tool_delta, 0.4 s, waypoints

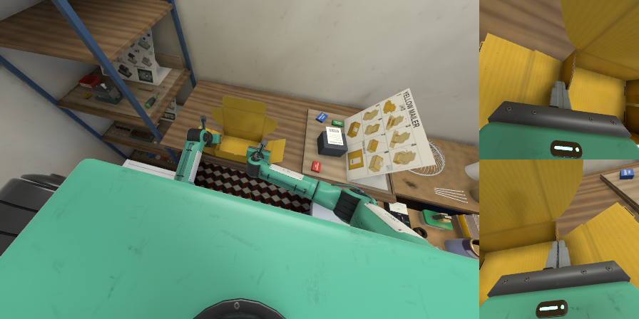R 114 723 479, 23 48 84, 96 1 -27, 2. L -122 733 528, 30 81 51, 95 -20 -23, 0. Base. Head 15 61. Camera 777, 0 88 48, 100 0 0

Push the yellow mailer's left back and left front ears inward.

R497500501501500500498 L498513503500500500500 E500500
